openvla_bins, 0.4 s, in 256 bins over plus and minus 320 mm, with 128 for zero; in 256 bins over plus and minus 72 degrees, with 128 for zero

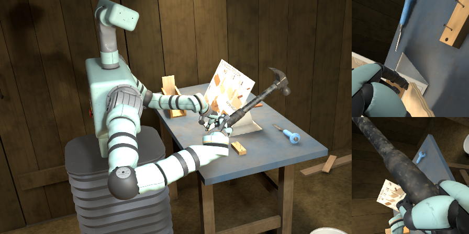R 140 -2 1381, -29 -65 70, 69 36 63, 0, tips 33 56 80, 18 29 62, -2 29 60. L 191 51 1983, -1 70 71, -96 18 -19, 48, tips 13 4 105, 13 -77 105, 6 -37 53. Base. Camera 973, -8 -90 -42

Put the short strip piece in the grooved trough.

128 128 128 128 128 128 0 128 128 128 128 128 128 128 128 128 124 113 140 136 127 129 104 128 128 128 128 128 128 128 128 128 128 128 128
